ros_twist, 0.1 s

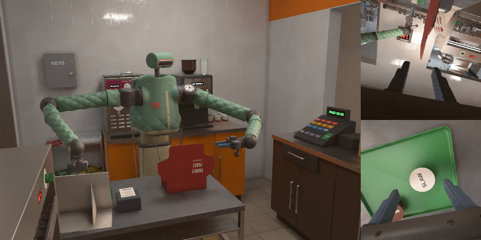R 585 -619 89, 7 0 -100, -4 -100 0, 81. L 751 192 274, -4 -100 0, 100 -4 -3, 42. Base. Camera 2336 -550 775, -93 30 -19, 31 95 -2

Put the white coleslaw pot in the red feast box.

right_twist: {linear: {x: -0.003, y: -0.008, z: -0.195}, angular: {x: 0.00, y: 0.00, z: 0.00}}
right_gripper: {position: 0.072}
left_twist: {linear: {x: -0.005, y: 0.003, z: 0.003}, angular: {x: 0.00, y: 0.00, z: 0.00}}
left_gripper: {position: 0.042}
cmd_vel: {linear: {x: 0.000, y: 0.000}, angular: {z: 0.00}}
